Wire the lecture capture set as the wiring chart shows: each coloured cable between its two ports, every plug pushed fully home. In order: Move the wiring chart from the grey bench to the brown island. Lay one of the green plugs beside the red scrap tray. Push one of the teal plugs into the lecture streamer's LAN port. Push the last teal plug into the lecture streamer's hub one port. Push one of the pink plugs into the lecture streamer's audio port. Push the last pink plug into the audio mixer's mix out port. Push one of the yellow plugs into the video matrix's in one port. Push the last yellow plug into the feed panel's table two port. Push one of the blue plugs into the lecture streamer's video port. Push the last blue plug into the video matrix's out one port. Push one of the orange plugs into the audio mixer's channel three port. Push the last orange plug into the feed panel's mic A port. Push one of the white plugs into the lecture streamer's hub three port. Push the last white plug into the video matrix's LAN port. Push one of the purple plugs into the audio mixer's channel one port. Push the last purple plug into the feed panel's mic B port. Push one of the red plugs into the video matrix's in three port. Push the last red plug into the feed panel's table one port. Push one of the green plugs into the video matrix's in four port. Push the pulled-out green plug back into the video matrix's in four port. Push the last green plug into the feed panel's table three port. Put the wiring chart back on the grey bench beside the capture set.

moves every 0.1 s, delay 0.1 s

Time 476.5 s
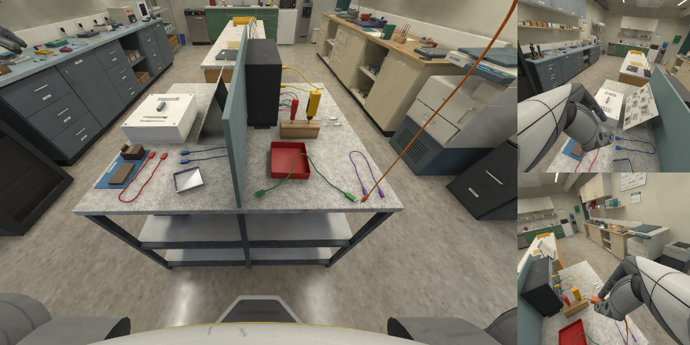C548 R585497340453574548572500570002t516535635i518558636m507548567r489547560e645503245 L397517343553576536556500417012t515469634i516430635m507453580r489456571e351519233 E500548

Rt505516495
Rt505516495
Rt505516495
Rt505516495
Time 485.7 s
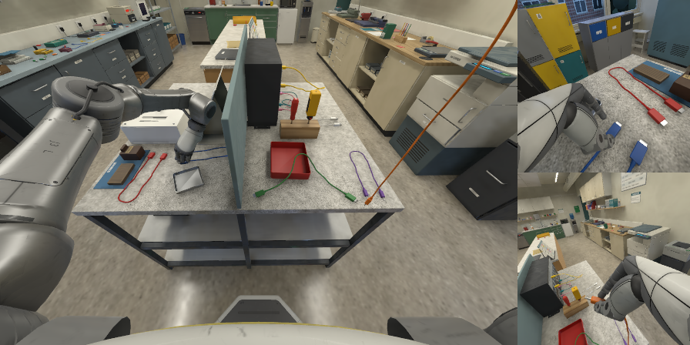C549 R585497340453574548572500570002t516535635i518557636m507548567r489547560e644503245 L421627390465591523529488595019t514474634i517425635m507453580r489456571e415546334 E500548

L494514501
L496512500
L497510499500500500500
L498506499
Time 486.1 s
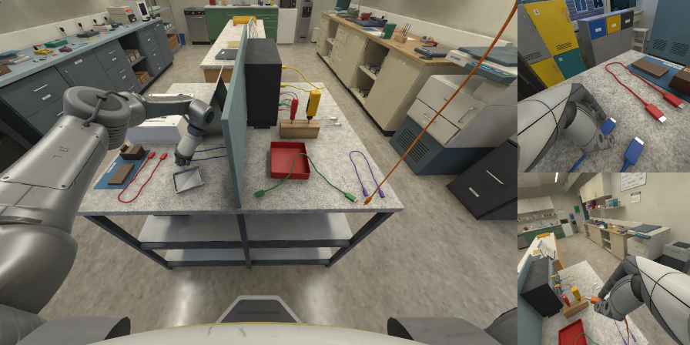C549 R585497340453574548572500570002t516535635i518557636m507548567r489547560e644503245 L420633390464591523529488595019t514474634i517425635m507453580r489456571e416550334 E500548

L499503499t500498500i499501500
Lt501495500i499504500
hold
Lt501496500
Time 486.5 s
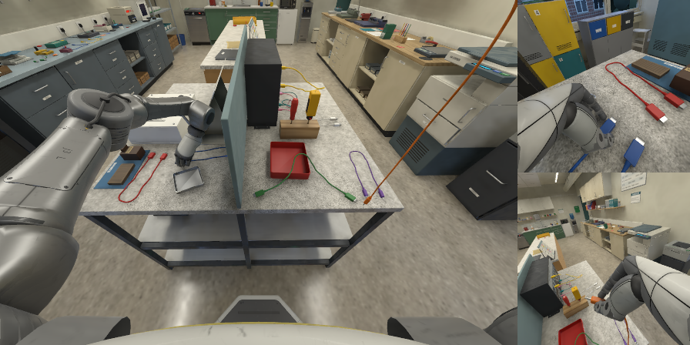C548 R585497340453574548572500570002t516535635i518557636m507548567r489547560e644503245 L419633391464591522529488595016t515471634i517426635m507453580r489456571e416550335 E500548

Lt501496500i500505500
hold
Lt500497500i500506500
Lt500501500i500507499
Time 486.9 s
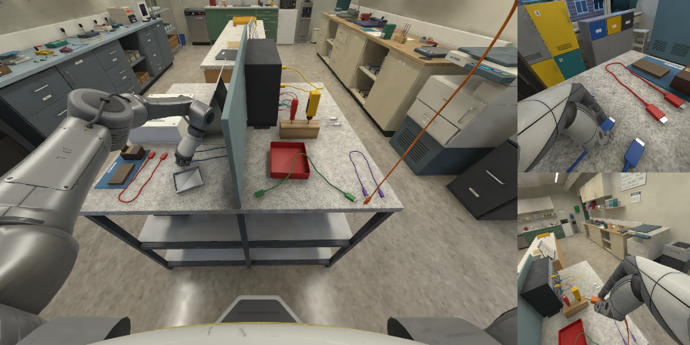C548 R585497340453574548572500570002t516535635i518557636m507548567r489547560e644503245 L419632391464591522529488595011t516467634i516427636m507453580r489456571e417550335 E500548

Lt500497499i500506498
Lt500490497i501511496m500500498r500500498
Lt501483495i502514496m500500496r500500497
Lt501483495i502514496r500500497
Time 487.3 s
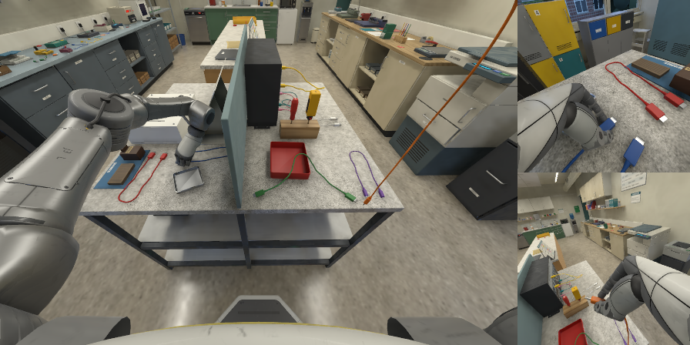C548 R585497340453574548572500570002t516535635i518557636m507548567r489547560e644503245 L419633391464591522529488595008t516466634i517431634m507453579r489456570e417550335 E500548

Lt501484495i502514496m500500497r500500497
Lt501485496m500500497r500500497
Lt501485496i502515496m500500497r500500497
Lt501485496m500500497r500499497
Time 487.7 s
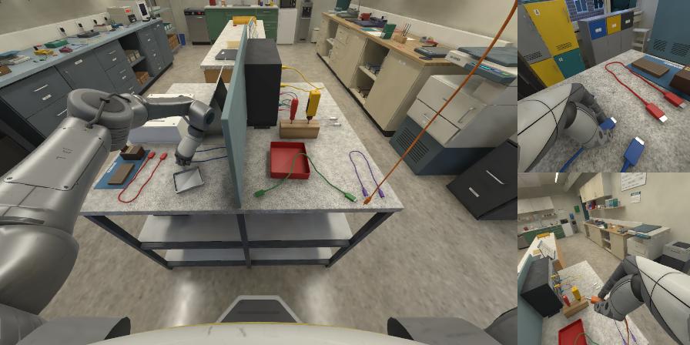C548 R585497340453574548572500570002t516535635i518557636m507548567r489547560e644503245 L419633391464591523529488595007t516465634i517432635m507453574r489456566e417550335 E500548

Lt501485495m500500497r500499497
Lt501485495m500500497r500499497
Lt501485495m500500497r500499497
Lt501485495m500499497
